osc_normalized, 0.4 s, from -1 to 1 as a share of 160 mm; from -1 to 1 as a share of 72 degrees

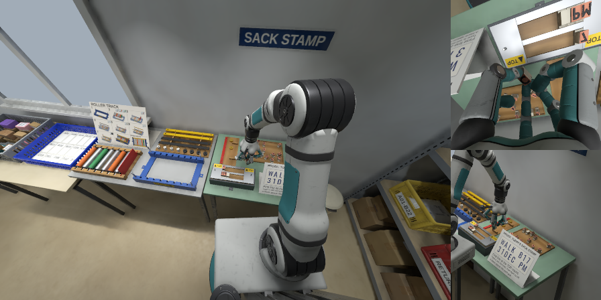R 511 41 146, -10 1 -100, 98 15 -9, 16, tips 0 -23 147, 26 -9 109, 7 10 147, -7 11 146, -26 -8 108. Base. Camera 18 185 851, 62 -2 -78, -3 -100 0

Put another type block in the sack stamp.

[-0.305, 0.474, -0.096, -0.024, 0.029, -0.232, 0.98, 0.000, 0.000, 0.000, 0.000, 0.000, 0.000, 0.000, 0.000, 0.000, 0.000, 0.000, 0.000, 0.000, 0.000, 0.000, 0.000, 0.000, 0.000]
